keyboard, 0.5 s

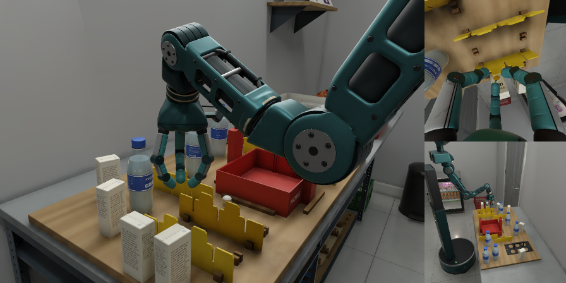R -49 270 564, 1 98 -21, 17 -21 -96, 27, tips 0 -22 152, 19 11 152, -19 11 152. Base. Camera 434, 1 32 95, 100 -3 0

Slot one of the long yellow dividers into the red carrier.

> a13 f23 s29 k1 q15 j1
